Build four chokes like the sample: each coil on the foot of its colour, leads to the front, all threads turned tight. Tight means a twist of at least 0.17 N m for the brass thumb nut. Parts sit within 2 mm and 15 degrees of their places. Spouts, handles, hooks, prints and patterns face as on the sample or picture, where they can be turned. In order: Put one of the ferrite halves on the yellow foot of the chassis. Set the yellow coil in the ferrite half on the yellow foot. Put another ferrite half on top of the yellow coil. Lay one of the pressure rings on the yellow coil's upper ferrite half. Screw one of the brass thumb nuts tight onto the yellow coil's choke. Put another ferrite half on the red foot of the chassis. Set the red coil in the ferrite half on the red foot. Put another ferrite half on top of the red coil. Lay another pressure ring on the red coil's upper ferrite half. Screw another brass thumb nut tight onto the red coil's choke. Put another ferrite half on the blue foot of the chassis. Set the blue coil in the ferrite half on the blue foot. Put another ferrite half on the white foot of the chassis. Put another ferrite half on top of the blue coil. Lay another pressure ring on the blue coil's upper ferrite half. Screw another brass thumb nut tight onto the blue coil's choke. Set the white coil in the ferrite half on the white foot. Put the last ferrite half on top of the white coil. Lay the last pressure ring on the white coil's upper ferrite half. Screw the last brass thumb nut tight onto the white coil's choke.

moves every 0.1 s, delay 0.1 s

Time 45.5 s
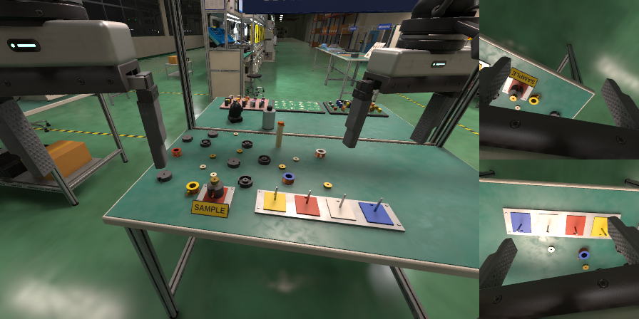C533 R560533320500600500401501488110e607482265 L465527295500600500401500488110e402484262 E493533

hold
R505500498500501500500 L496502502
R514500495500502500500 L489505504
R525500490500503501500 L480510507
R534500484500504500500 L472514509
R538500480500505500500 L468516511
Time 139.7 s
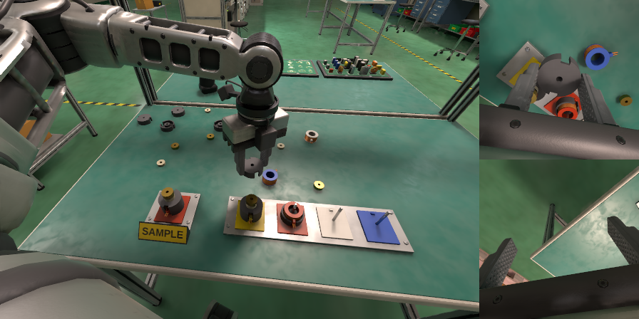C544 R619529236500600500419500558110e614507172 L512574322500600500592500540048e440511328 E524545

L541496464499525500500
L532506472499519500500
L520515483500512499500
L509516493500506499500
L502511497e504503500
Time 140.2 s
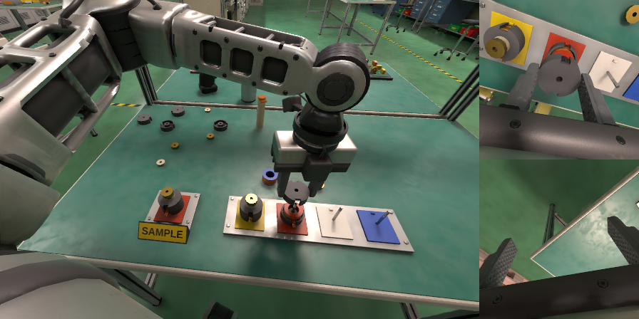C544 R619528236500600500419500558110e614507172 L530574306500600500600500499048e462511328 E524545

L500505500
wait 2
L500500500
hold
L500501500
L500503500
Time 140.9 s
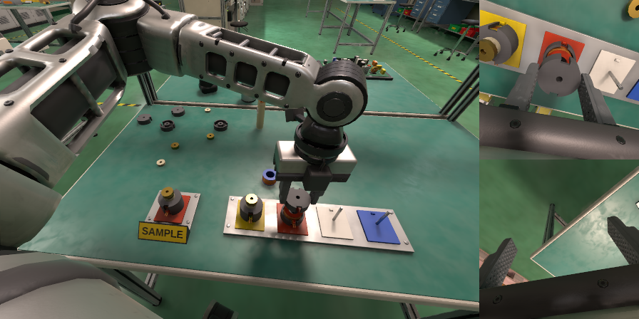C544 R619528236500600500419500558110e614507172 L531577305500600500600500497048e463512329 E524545

L500504499
L500505499
L500506500
L500506500
L500505500
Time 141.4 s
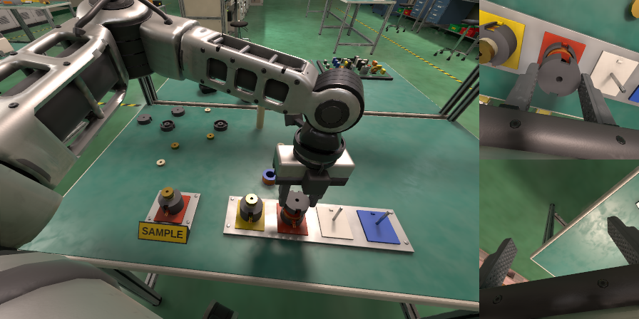C544 R619528236500600500419500558110e614507172 L531580305500600500600500497048e463513329 E524545

L500505500
L500506500
L500506500
L500505500
L500505500
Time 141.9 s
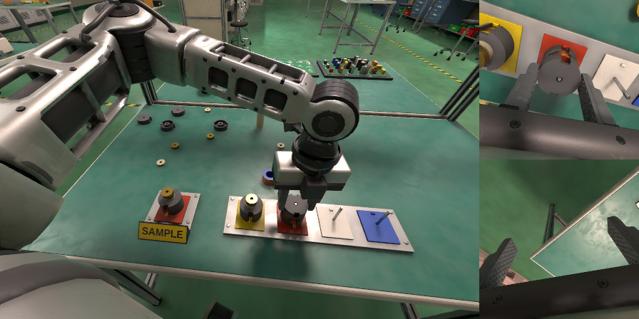C544 R619528236500600500419500558110e614507172 L531583305500600500600500497048e464515329 E524545

L500506500
L500506500
L500505500
L500505500
hold
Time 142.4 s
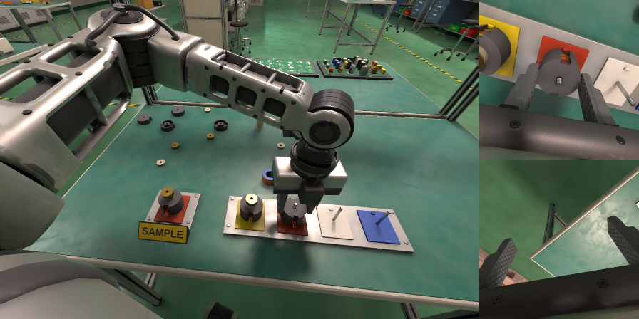C544 R619528236500600500419500558110e614507172 L531586305500600500600500497048e464517329 E524545

L500500500
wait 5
L500500500500500500512
hold
hold
hold
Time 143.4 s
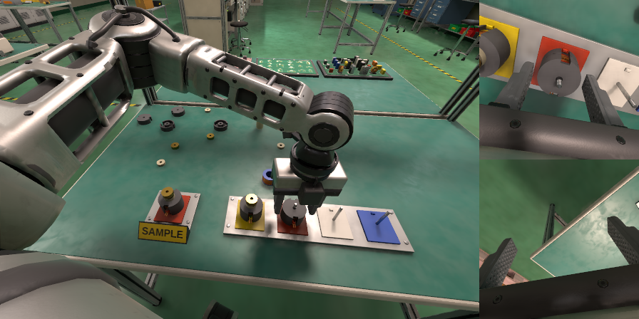C544 R619528236500600500419500558110e614507172 L531586305500600500600500497060e464517329 E524545

hold
L500493500
L500483500
L500476506500497500500
L501475515500493500479
L502482532500484500500
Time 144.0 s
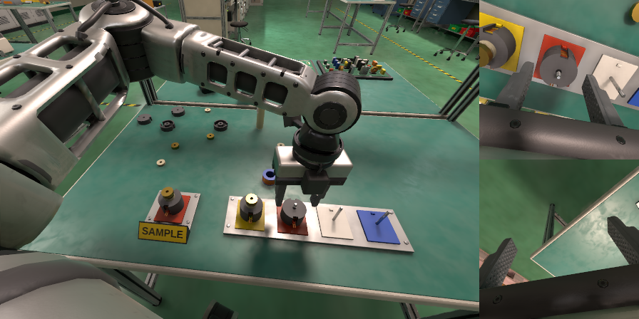C544 R619528236500600500419500558110e614507172 L531579307500600500600500500060e463514329 E524545

L503493549500474500500
L503502559500466500500e496503501
L503506562500462500500e502502500
L504506562501460500500
L504506562501460500500
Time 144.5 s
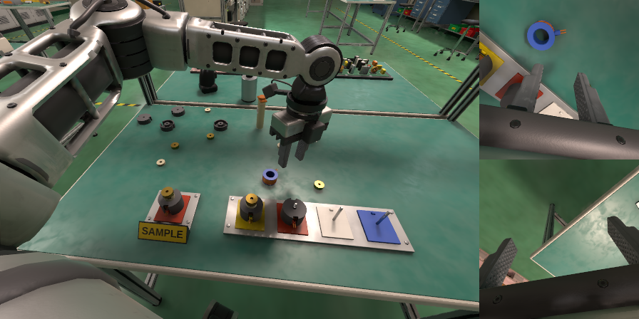C544 R619528236500600500419500558110e614507172 L532577335500600499584500554039e460513329 E524545

L504509561500462500500
L504512560500465500500
L504515548501473500500
L503517530501484500500
L502514515501493500500
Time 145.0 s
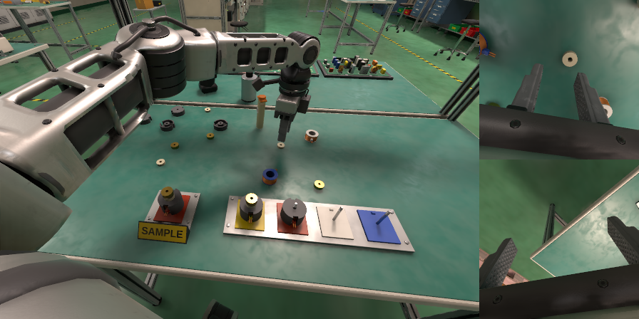C544 R619528236500600500419500558110e614507172 L534583364500600499539501592039e471520328 E524545

L501506506501497500500
hold
hold
L500502500e501497500
L501512500
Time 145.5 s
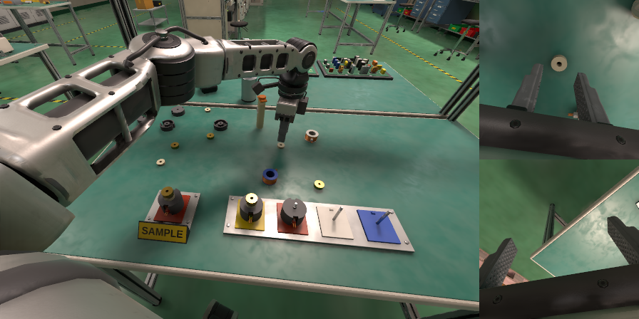C544 R619528236500600500419500558110e614507172 L535585367500600500534500594039e475523327 E524545

L502521499
L501523499
L500517500
L500509500
L500504500500500500480
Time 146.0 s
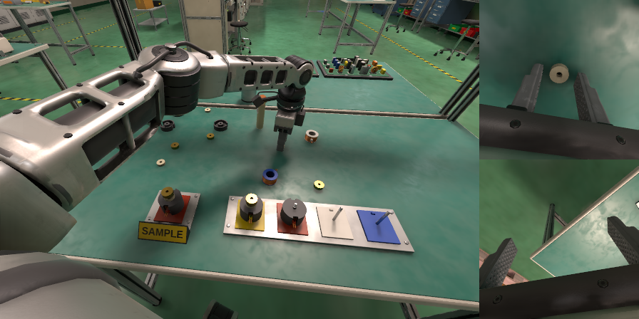C544 R619528236500600500419500558110e614507172 L535594366500600500535500594039e476527327 E524545

hold
hold
hold
L500499500
L500490498500500500497
L500480493
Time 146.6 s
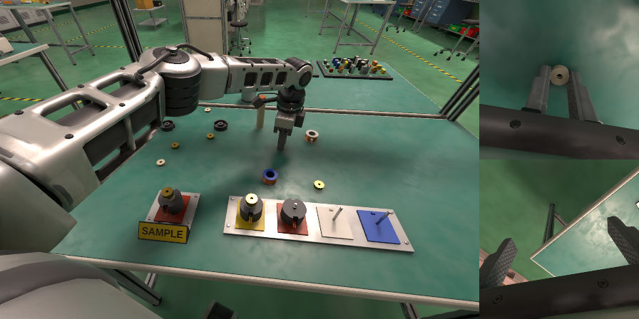C544 R619528236500600500419500558110e614507172 L535594366500600500535500594021e476528327 E524545

L498475476500500500497
L497475458500500500497e471475505
L496477445500500500497e473475504
L496481438500500500497e479480502
L496484435499500500497e484483500
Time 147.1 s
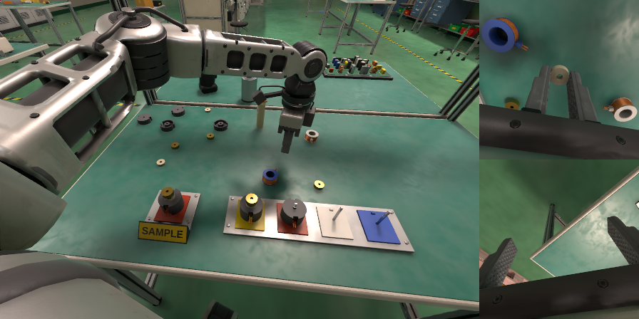C544 R619528236500600500419500558110e614507172 L534583350500600501535499594021e466518329 E524545

L495485435499500500497e490482498
L496485435499500500497
L496488436
L496497447499500501497
L497507461
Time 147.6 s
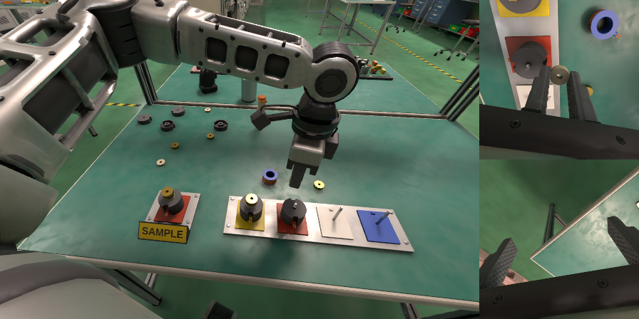C544 R619528236500600500419500558110e614507172 L532575316501600501535499594021e461509328 E524545

L499510478
L500509492
L500505499
hold
L500500501500500500497
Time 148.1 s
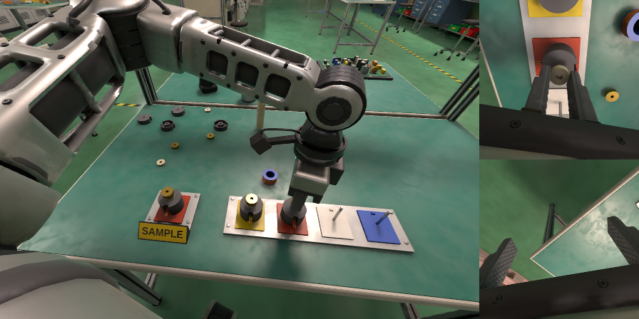C544 R619528236500600500419500558110e614507172 L531578305500600500535500594021e463510328 E524545

L500500501500500500497
L500500500500500500497
L500500500500500500497
L500500500500500500497
L500500500500500500497
L500500500500500500497
L500500500500500500497
L501502500500500500497
L502503500500500500497
L502504500
L501505499500500500497
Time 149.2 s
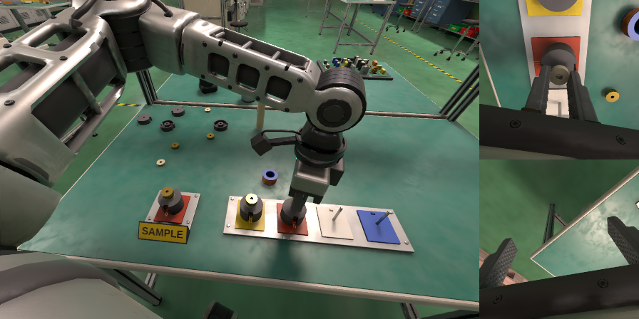C544 R619528236500600500419500558110e614507172 L531579305500600500535500594021e464510328 E524545

L500506499500500500497
L500507500e501500500
L500506500500500500497
L500505500500500500497
L500506500500500500497
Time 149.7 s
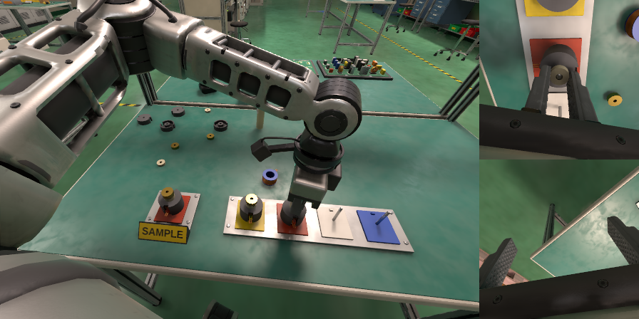C544 R619529236500600500419500558110e614507172 L531582305500600500535500594021e465511328 E524545

L500505500
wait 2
L500500500500500500497
L500500500500500500497
L500500500500500500497
L500500500500500500497
L500500500500500500512
hold
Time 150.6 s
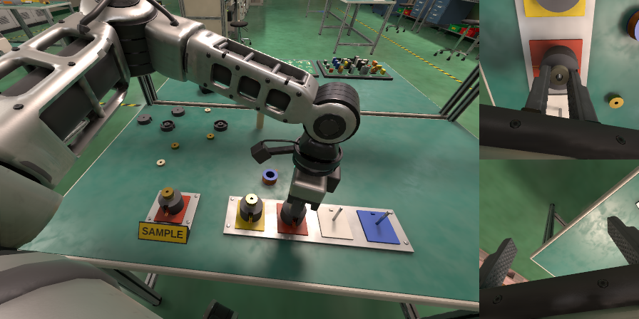C544 R619529236500600500419500558110e614507172 L531583305500600500535500594021e465512328 E524545

hold
hold
L500499500
L500492500
L502485502500499500506
L508483508500494500500
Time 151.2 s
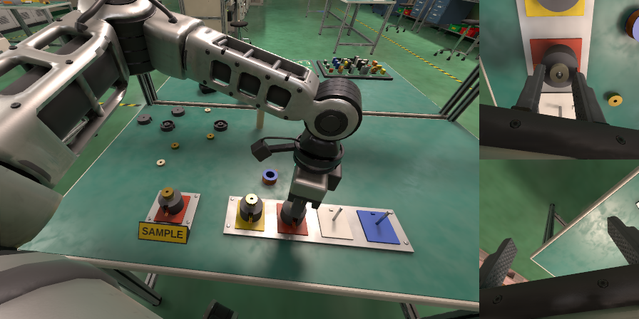C544 R619529236500600500419500558110e614507172 L531581305500600500535500594033e464511328 E524545

L516486516500487500500
L526495527500477500500
L534504535500469499500
L536512538501466500500e529510494
L533517535501468500500e531511492
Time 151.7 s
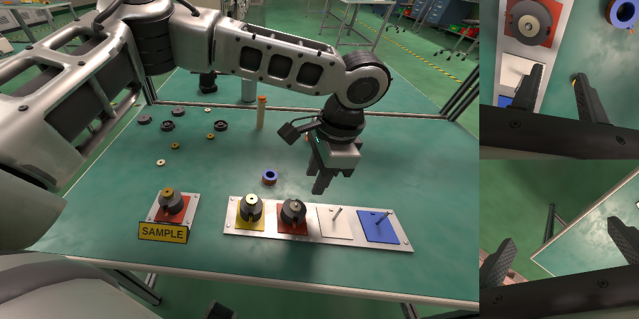C544 R619529236500600500419500558110e614507172 L544578318500600500497500600039e471511327 E524545

L523519524500478500500e522513494
L512518513500488499500e513511497
L505510506501494499500
hold
hold
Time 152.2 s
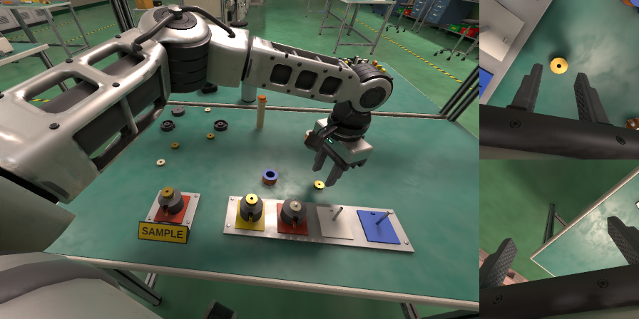C544 R619528236500600500419500558110e614507172 L552585327500600500468500595039e481516324 E524545

L500501500
L500503500500499500500
L500511500500494500500
L501520500500489500500
L501521500500491500500
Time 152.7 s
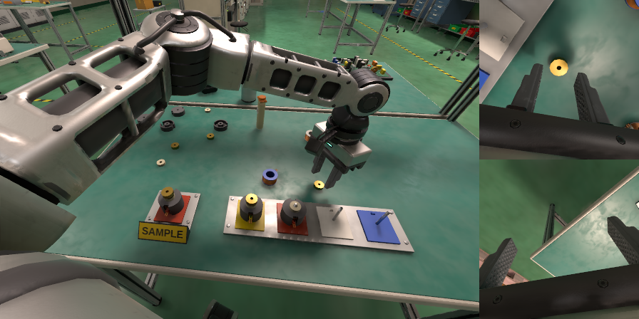C544 R619528236500600500419500558110e614507172 L552589327500600500462500593039e482517324 E524545

L500516500
L500509500
L500504500500500500474
L500501500
hold
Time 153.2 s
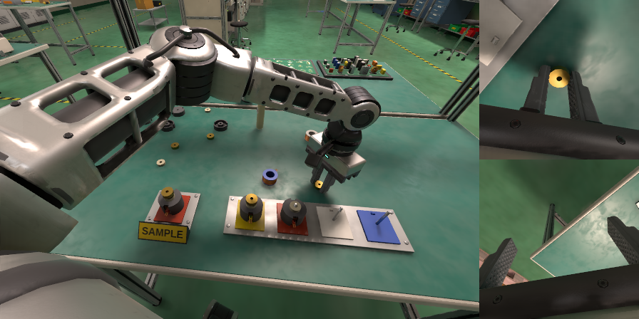C544 R619528236500600500419500558110e614507172 L553595327500600500457500590023e483521324 E524545

hold
L500499500
L500492500
L498483498500497500500
L490474490500488500500
L481468480500479500500e479473504
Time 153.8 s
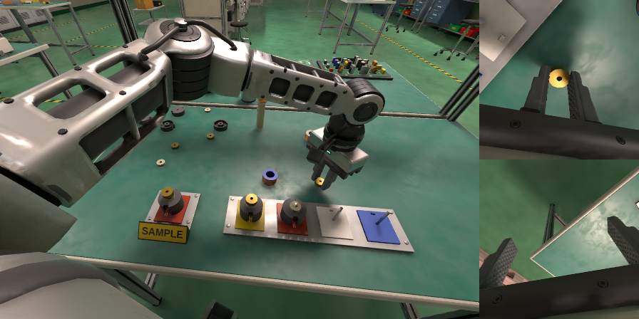C544 R619528236500600500419500558110e614507172 L552590326500600500453500588023e482519324 E524545

L473467473500472500500e475468503
L469472470499468501500e473471502
L467478468499467501500e475475500
L468484468499470500500
L475496475499479500500
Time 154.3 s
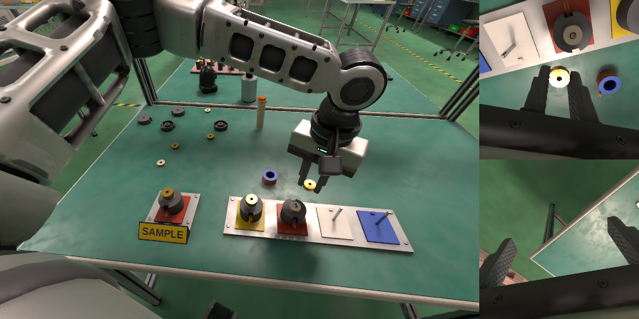C544 R619529236500600500419500558110e614507172 L536575311500600501415500552023e469505326 E524545

L485507484499487500500
L493511492500494501500
L498509497
L500505500
hold
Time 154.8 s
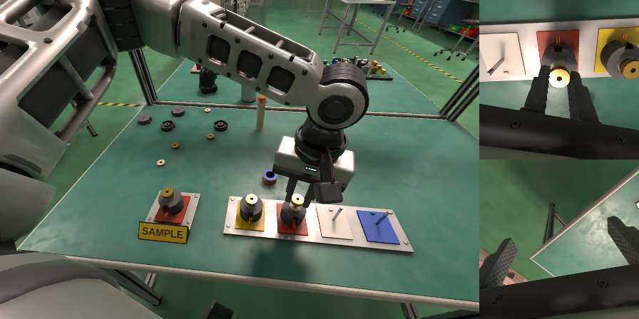C544 R619529236500600500419500558110e614507172 L531578305500600500407500537023e464503326 E524545

hold
L500500500
hold
L500502500
L500503500
L500504500
L500504500
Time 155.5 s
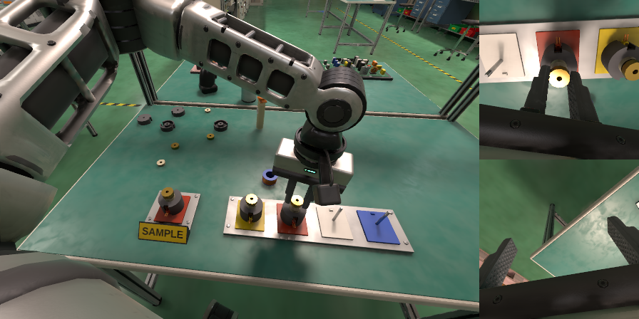C544 R619529236500600500419500558110e614507172 L531579306500600500407500537023e465504326 E524545

L500504500
L500503500
hold
hold
L500501500500522500500
L500501500500544500500e498505502
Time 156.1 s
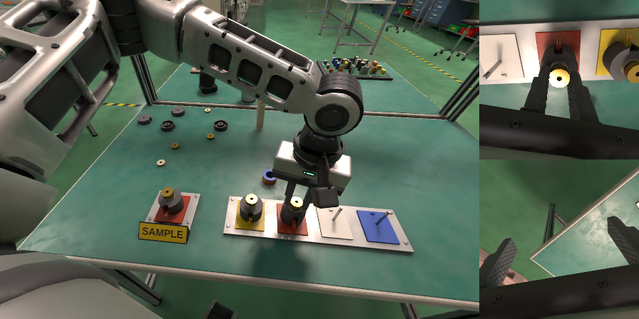C544 R619529236500600500419500558110e614507172 L531581306500600500407500537023e465504326 E524545

L500501500500553500500
L500501500500553500500
L500501500500553500500e499507502
L500501500500554500500
L500501500500554500500
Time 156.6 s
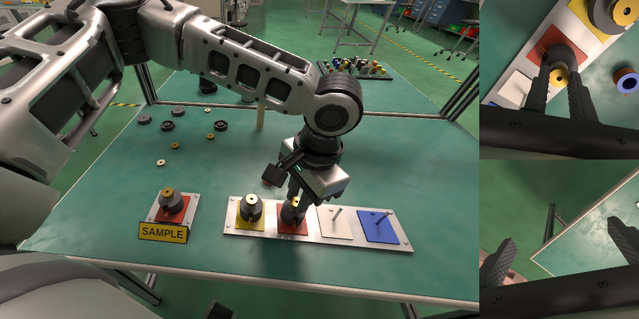C544 R619529236500600500419500558110e614507172 L531580305500600500471500596023e464508327 E524545

L500501500500554500500e500505501
L500501500500554501500
L500501500500554501500
L500502500500554500500e500505501
L500502500500553500500
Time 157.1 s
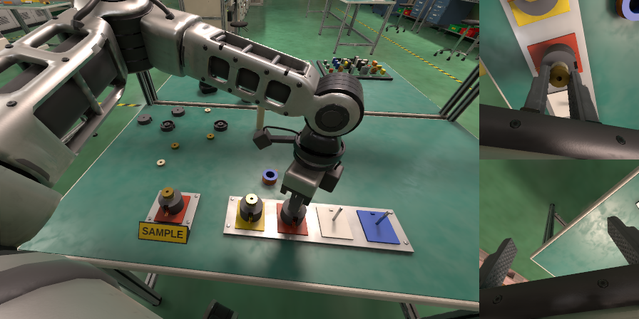C544 R619529236500600500419500558110e614507172 L531580305500600500565500576023e464511328 E524545

L500502500500553500500
L500502501500554500500
L500502501500554500500e499505501
L500502501500553500500
L500502501500553501500
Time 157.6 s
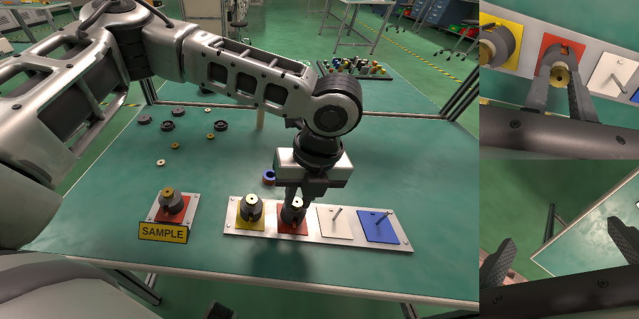C544 R619529236500600500419500558110e614507172 L531581305500600500599500487023e463514329 E524545

L500502501500554500500e501503500
L500502501500554500500
L500502501500553500500
L500502501500553500500
L500502501500550500500e501502500
